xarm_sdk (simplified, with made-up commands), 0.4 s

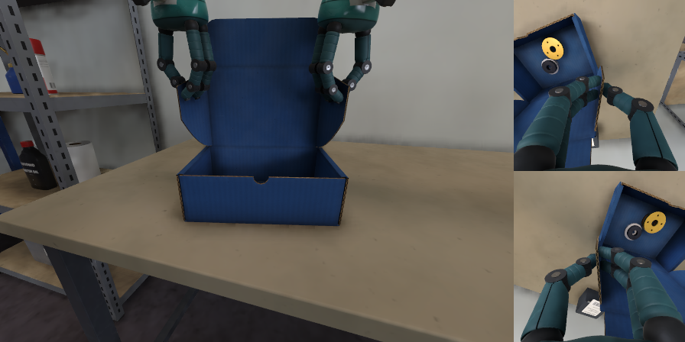R 565 -134 966, 6 -1 -100, -30 95 -3, 0, tips 0 -8 145, 12 5 145, -12 6 146. L 576 116 971, 7 2 -100, 41 91 4, 0, tips 0 8 145, 12 -4 146, -12 -7 146. Base. Head 0 22. Camera 192 0 977, 93 0 -37, 0 -100 0
right.set_servo_cartesian([564.7, -134.1, 966.2, -178.6, 3.2, -162.2])
right.set_gripper_position(0)
right.move_thumb(0.0, -8.3, 144.7)
right.move_index(11.5, 5.4, 145.5)
right.move_middle(-11.5, 5.9, 146.1)
left.set_servo_cartesian([576.2, 116.4, 970.8, 177.6, 3.2, 155.9])
left.set_gripper_position(0)
left.move_thumb(0.0, 8.3, 144.8)
left.move_index(11.5, -4.3, 145.7)
left.move_middle(-11.5, -7.1, 146.0)
base.move(0.0, 0.0, 0.0)
head.move(-0.1, 21.9)

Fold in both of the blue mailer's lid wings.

right.set_servo_cartesian([560.4, -120.8, 964.7, -179.6, 4.3, -177.8])
right.move_thumb(0.0, 15.2, 130.3)
right.move_index(11.5, -11.7, 136.3)
right.move_middle(-11.5, -14.0, 135.5)
left.set_servo_cartesian([572.1, 103.1, 969.3, 179.0, 4.9, 172.3])
left.set_gripper_position(1)
left.move_thumb(0.0, -16.8, 130.3)
left.move_index(11.5, 13.8, 136.1)
left.move_middle(-11.5, 11.6, 136.5)
base.move(0.1, -0.2, 0.0)
head.move(0.0, 21.9)
